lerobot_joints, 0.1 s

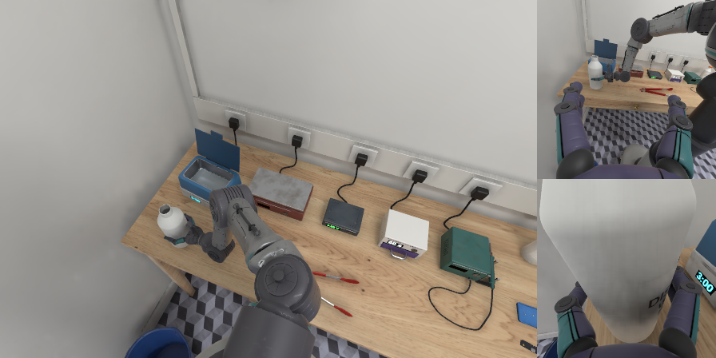R joints 71 39 26 78 -35 73 77, 408 -319 94, 97 -11 -20, -11 -99 1, 66, tips 0 -39 96, 8 38 97, -8 38 97. L joints 119 50 26 114 34 -51 -47, 280 81 309, -7 -99 -14, -100 6 8, 83, tips 0 50 96, 8 -49 97, -8 -49 97. Torso joints 407. Camera 7 -68 876, 21 -54 -81, -93 -37 0
{"right_j1.pos": 71.3, "right_j2.pos": 39.4, "right_j3.pos": 26.0, "right_j4.pos": 78.2, "right_j5.pos": -34.7, "right_j6.pos": 73.2, "right_j7.pos": 76.7, "right_grip.pos": 79, "right_thumb_x.pos": 0.0, "right_thumb_y.pos": -38.8, "right_thumb_z.pos": 96.4, "right_index_x.pos": 7.6, "right_index_y.pos": 38.1, "right_index_z.pos": 96.7, "right_middle_x.pos": -7.6, "right_middle_y.pos": 38.4, "right_middle_z.pos": 97.1, "left_j1.pos": 118.8, "left_j2.pos": 50.5, "left_j3.pos": 26.2, "left_j4.pos": 114.0, "left_j5.pos": 34.5, "left_j6.pos": -51.0, "left_j7.pos": -47.3, "left_grip.pos": 100, "left_thumb_x.pos": 0.0, "left_thumb_y.pos": 50.0, "left_thumb_z.pos": 96.0, "left_index_x.pos": 7.6, "left_index_y.pos": -49.4, "left_index_z.pos": 96.7, "left_middle_x.pos": -7.6, "left_middle_y.pos": -49.4, "left_middle_z.pos": 96.7, "t1.pos": 406.6}

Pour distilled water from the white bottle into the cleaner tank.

{"right_j1.pos": 81.3, "right_j2.pos": 45.3, "right_j3.pos": 23.0, "right_j4.pos": 91.6, "right_j5.pos": -29.5, "right_j6.pos": 70.3, "right_j7.pos": 69.0, "right_grip.pos": 62, "right_thumb_x.pos": 0.0, "right_thumb_y.pos": 2.8, "right_thumb_z.pos": 85.6, "right_index_x.pos": 7.6, "right_index_y.pos": 2.4, "right_index_z.pos": 90.7, "right_middle_x.pos": -7.6, "right_middle_y.pos": 3.3, "right_middle_z.pos": 92.1, "left_j1.pos": 118.8, "left_j2.pos": 50.6, "left_j3.pos": 26.2, "left_j4.pos": 114.0, "left_j5.pos": 34.4, "left_j6.pos": -51.0, "left_j7.pos": -47.4, "left_grip.pos": 100, "left_thumb_x.pos": 0.0, "left_thumb_y.pos": 50.0, "left_thumb_z.pos": 96.0, "left_index_x.pos": 7.6, "left_index_y.pos": -49.4, "left_index_z.pos": 96.7, "left_middle_x.pos": -7.6, "left_middle_y.pos": -49.4, "left_middle_z.pos": 96.7, "t1.pos": 406.7}
